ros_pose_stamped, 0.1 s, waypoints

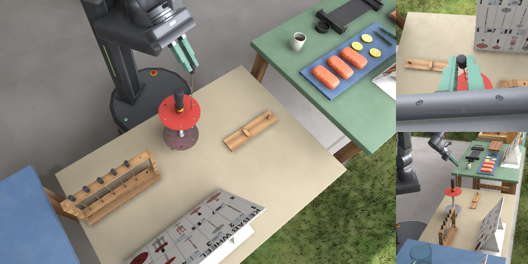R 423 -394 479, 65 -27 -71, -38 -92 1, 12. Base. Camera 587 -812 1000, -13 43 -89, 93 36 3
pose: {position: {x: 0.4227, y: -0.3935, z: 0.4788}, orientation: {x: 0.907, y: -0.178, z: 0.374, w: 0.077}}
gripper: {position: 0.0123}
base: {forward: 0.0000, left: 0.0000, turn_left: 0.000}

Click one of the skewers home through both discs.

pose: {position: {x: 0.4140, y: -0.3540, z: 0.4724}, orientation: {x: 0.910, y: -0.166, z: 0.374, w: 0.070}}
gripper: {position: 0.0001}
base: {forward: -0.0001, left: -0.0002, turn_left: 0.000}
